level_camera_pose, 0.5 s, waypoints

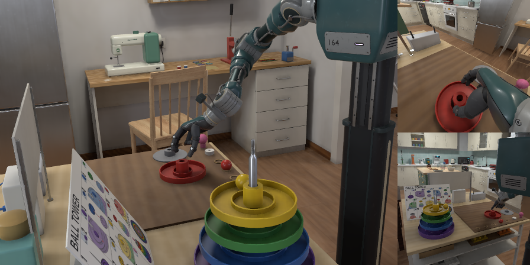R -77 525 1345, -39 84 -38, -67 2 74, 62, tips 15 8 124, 24 85 125, 6 86 125, -10 40 65, -21 39 59. Base. Camera 616, -1 33 95, 100 5 0
R481631586461584462433502574062t500500500i500500500m500500500r500500500l500500500 B500500500

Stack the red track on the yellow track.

R480642585460584462433501574045t500509500i500490500m500491500r500500499l500501499
